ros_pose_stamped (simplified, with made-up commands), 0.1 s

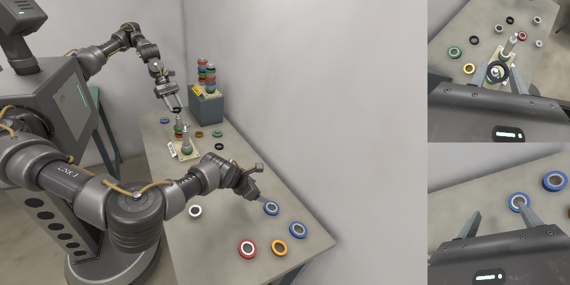R 739 -307 66, 70 9 -71, 13 -99 -1, 81. L 485 146 201, 33 -62 -71, -88 -47 0, 46. Base. Camera 457 -729 667, 19 76 -62, 97 -23 1
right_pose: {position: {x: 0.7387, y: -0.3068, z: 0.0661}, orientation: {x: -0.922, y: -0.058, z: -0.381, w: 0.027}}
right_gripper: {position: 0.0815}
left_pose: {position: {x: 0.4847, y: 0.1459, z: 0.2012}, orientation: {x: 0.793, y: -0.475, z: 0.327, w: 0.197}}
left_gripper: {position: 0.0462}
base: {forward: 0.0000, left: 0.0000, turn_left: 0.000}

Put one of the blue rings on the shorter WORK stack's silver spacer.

right_pose: {position: {x: 0.7667, y: -0.3406, z: 0.0659}, orientation: {x: -0.924, y: -0.007, z: -0.382, w: 0.002}}
left_pose: {position: {x: 0.4897, y: 0.1436, z: 0.1880}, orientation: {x: 0.794, y: -0.471, z: 0.330, w: 0.195}}
left_gripper: {position: 0.0367}
